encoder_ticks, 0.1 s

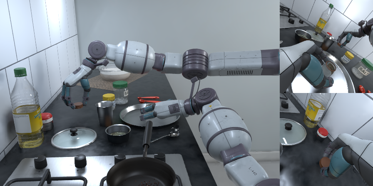R joints 114 21 -46 31 66 -69 -26, 1073 -299 959, 0 0 -100, 89 45 1, 32, tips 21 30 153, 34 82 155, 9 82 154. L joints 90 16 -73 112 0 -76 138, 747 -234 935, 45 -77 -45, -86 -50 0, 56, tips 22 -20 153, 30 -96 155, 6 -96 155. Torso joints 347. Camera 811 789 1358, -1 -95 -31, -100 2 -2
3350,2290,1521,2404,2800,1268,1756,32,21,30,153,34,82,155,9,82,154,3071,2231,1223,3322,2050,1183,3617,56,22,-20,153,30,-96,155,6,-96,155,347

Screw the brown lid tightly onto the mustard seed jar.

3385,2279,1557,2353,2869,1176,1548,17,24,56,146,32,67,151,8,71,150,3071,2231,1223,3321,2049,1183,3617,48,22,-23,153,30,-91,155,6,-91,155,347
